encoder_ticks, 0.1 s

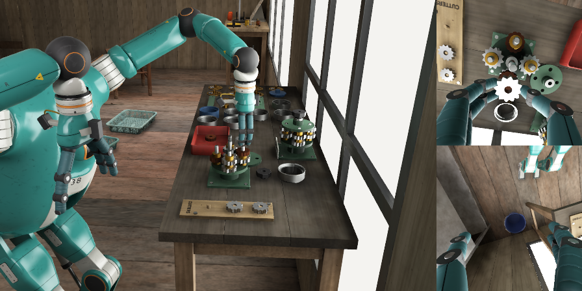R joints 121 98 -64 120 118 -104 -35, 387 -299 247, 1 1 -100, 0 100 1, 126, tips 0 -75 146, 12 74 147, -12 74 147. L joints 144 75 -118 98 -64 75 155, 528 266 140, 0 0 -100, -41 91 0, 34, tips 0 26 145, 12 -27 146, -12 -25 146. Torso joints 388. Base. Camera 841 -865 633, -30 86 -41, 94 33 1
3429,3164,1317,3418,3394,867,1650,126,0,-75,146,12,74,147,-12,74,147,3683,2901,705,3162,1319,2899,3815,34,0,26,145,12,-27,146,-12,-25,146,388,0,0,2048

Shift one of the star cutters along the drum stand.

3429,3164,1317,3418,3394,867,1650,126,0,-75,146,12,74,147,-12,74,147,3680,2901,705,3160,1317,2896,3814,19,0,7,139,12,-11,142,-12,-12,142,388,0,0,2048
